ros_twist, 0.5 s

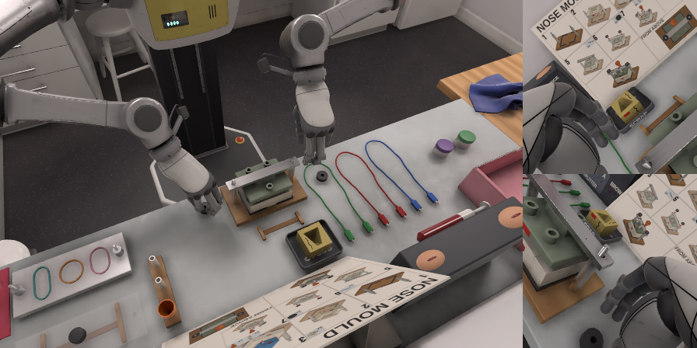R 574 -143 50, 0 0 -100, 90 43 0, 41, tips 14 22 134, 26 80 136, 7 79 135, -11 44 71. L 601 99 144, 1 -1 -100, -99 14 -1, 42, tips 14 -22 134, 25 -80 136, 7 -80 136, -11 -44 71. Base. Camera 1002 -200 716, -53 26 -81, 42 91 1

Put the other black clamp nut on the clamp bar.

right_twist: {linear: {x: 0.000, y: 0.001, z: 0.000}, angular: {x: 0.00, y: 0.00, z: 0.00}}
right_gripper: {position: 0.042}
right_thumb: {thumb_x: 0.000, thumb_y: 0.000, thumb_z: 0.000}
right_index: {index_x: 0.000, index_y: 0.000, index_z: 0.000}
right_middle: {middle_x: 0.000, middle_y: 0.000, middle_z: 0.000}
right_ring: {ring_x: 0.000, ring_y: 0.000, ring_z: 0.000}
left_twist: {linear: {x: 0.012, y: 0.112, z: -0.143}, angular: {x: 0.01, y: 0.01, z: -0.20}}
left_gripper: {position: 0.042}
left_thumb: {thumb_x: 0.000, thumb_y: 0.000, thumb_z: 0.000}
left_index: {index_x: 0.000, index_y: 0.000, index_z: 0.000}
left_middle: {middle_x: 0.000, middle_y: 0.000, middle_z: 0.000}
left_ring: {ring_x: 0.000, ring_y: 0.000, ring_z: 0.000}
cmd_vel: {linear: {x: 0.000, y: 0.000}, angular: {z: 0.000}}
